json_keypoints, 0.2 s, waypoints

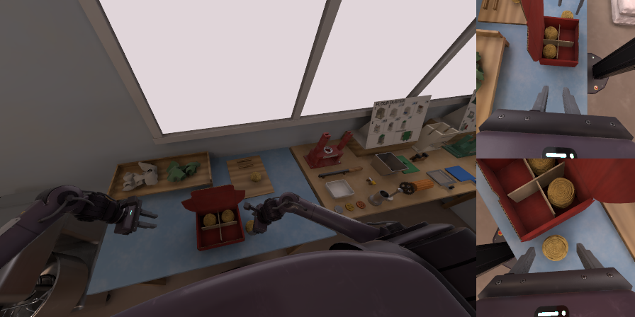R 349 -158 72, 14 27 -95, 88 -48 -1, 83. L 422 242 224, -4 -50 -87, -100 9 0, 28. Base. Head -16 50. Camera 129 -20 862, 61 -18 -77, -27 -96 0
{"right": {"points": [331.6, -191.1, 186.0, 303.5, -133.4, 72.2, 393.9, -182.9, 71.5]}, "left": {"points": [427.0, 301.3, 328.2, 397.9, 243.9, 224.1, 445.9, 239.7, 224.1]}, "base": [0.0, 0.0, 0.000], "head": [-0.278, 0.874]}

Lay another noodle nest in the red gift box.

{"right": {"points": [332.3, -186.2, 165.9, 305.1, -128.0, 52.2, 395.0, -178.7, 51.6]}, "left": {"points": [427.7, 301.5, 328.2, 398.5, 244.0, 224.1, 446.5, 239.9, 224.1]}, "base": [0.1, 0.0, 0.000], "head": [-0.273, 0.874]}
